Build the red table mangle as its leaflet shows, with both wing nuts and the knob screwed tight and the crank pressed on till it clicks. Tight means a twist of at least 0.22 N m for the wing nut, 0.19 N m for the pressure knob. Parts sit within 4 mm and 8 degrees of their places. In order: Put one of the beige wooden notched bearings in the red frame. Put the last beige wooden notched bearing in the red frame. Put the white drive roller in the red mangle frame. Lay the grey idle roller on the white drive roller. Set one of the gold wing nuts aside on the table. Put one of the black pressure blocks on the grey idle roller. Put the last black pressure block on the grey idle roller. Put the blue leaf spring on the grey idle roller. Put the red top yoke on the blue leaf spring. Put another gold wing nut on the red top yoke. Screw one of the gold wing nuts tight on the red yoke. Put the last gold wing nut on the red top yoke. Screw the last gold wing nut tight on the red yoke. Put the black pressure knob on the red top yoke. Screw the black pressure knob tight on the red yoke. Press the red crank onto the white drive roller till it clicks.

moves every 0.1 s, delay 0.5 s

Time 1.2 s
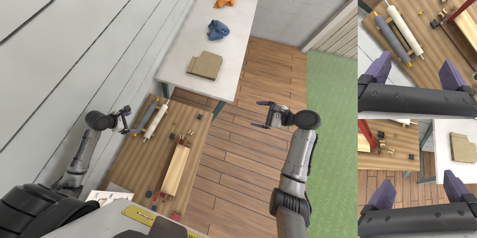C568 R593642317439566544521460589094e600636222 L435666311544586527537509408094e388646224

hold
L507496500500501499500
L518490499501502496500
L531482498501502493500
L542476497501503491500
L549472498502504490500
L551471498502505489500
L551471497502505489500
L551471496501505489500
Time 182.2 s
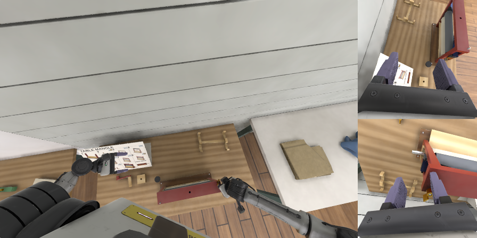C568 R565704232501600500416500445048e626615198 L434674260580557515519500402070e371614182

R517499512
R520500509500498500500
R521500496
R520500481500498500500
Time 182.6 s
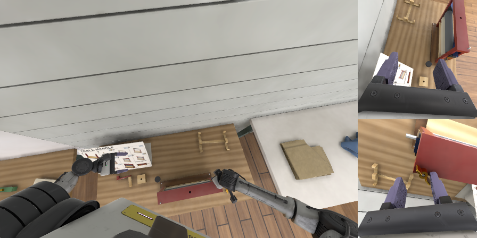C568 R557704243500600500418500442048e621620208 L433674260580558515519500402070e371614182

R520500472500498499500
R519500472500498499500
R507500477500498500500
R493500483500498500500
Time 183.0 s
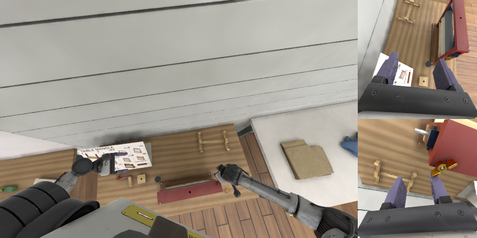C568 R563704247499600500420500440048e622618210 L434674260580558515519500402070e371614182

R484500486500498500500e497505501
R480500491500498501500
R478500504499497501500
R478501515499496500500
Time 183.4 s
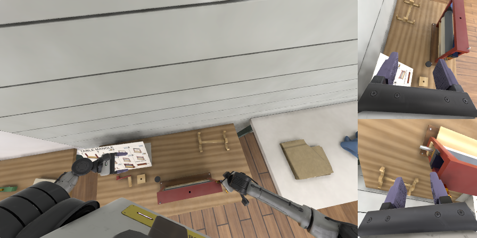C568 R571704237500600500421500438048e627613201 L434674260580557515519500402070e371614182

R482500515500491500500
R488500505501484500500
R494500496500480500500
R496500495500481500500
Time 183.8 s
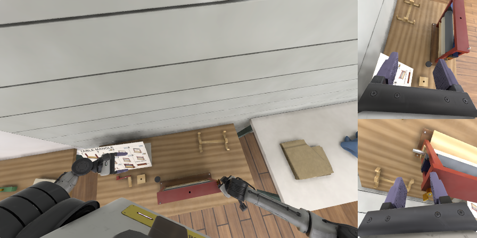C568 R565704233500600500423500436048e627614200 L434674260580557515519500402070e371614182

R497500498500488500500
hold
hold
R501500500500500500460
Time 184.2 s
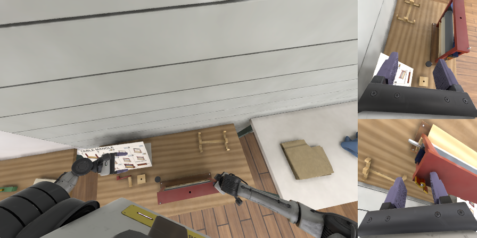C568 R559704236500600500435500424048e623618206 L434674260580558515519500402070e371614182

R500500500500500500460
R500500500500500500460
hold
R500500500500500500460
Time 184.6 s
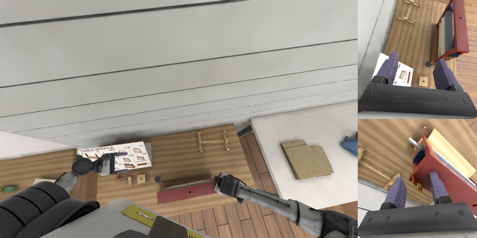C568 R558704235500600500447500415048e623617208 L434674260580558515519500402070e371614182

R500500500500500500464
hold
hold
hold
hold
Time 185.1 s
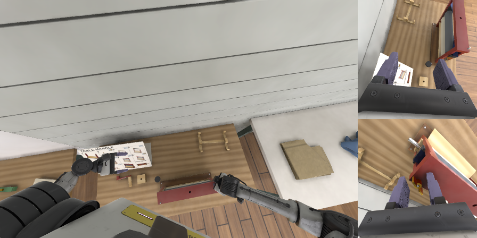C568 R558704235500600500447500415032e623617208 L434674260580558515519500402070e371614182

R501500501500504500500
R501500501500524500500
R501500501500545500500e498507484
R501500501500555500500
R501500501500557500500
